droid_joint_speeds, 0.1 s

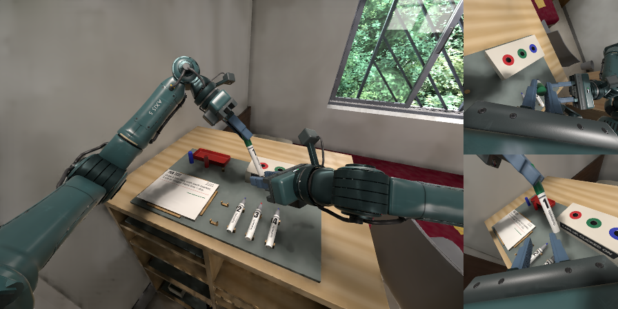R joints 88 40 -89 129 -139 51 64, 447 19 144, 58 63 -51, 70 -71 -8, 35. L joints 72 25 -37 78 -82 96 -1, 533 76 212, -3 -73 -69, -75 -43 50, 16. Torso joints 259. Base. Camera 116 19 427, 81 18 -55, 22 -98 0

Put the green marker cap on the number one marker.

[0.15, -0.84, 0.06, -0.17, 0.37, 1.38, 1.01, 0.68, 0.48, -0.38, -0.59, 0.07, -0.77, -0.03, 0.64, 1.00, 0.006, 0.000, 0.000, 0.00]
